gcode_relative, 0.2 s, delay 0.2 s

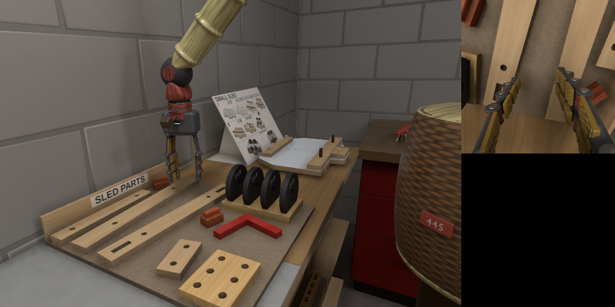R 563 -469 90, -1 0 -100, 83 -56 -1, 57. Base. Camera 707 321 390, -32 -90 -29, -94 34 -3

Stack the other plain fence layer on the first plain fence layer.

G91 G1 X40.9 Y8.0 Z-2.6 A0.1 B0.3 C-5.1 S56.8
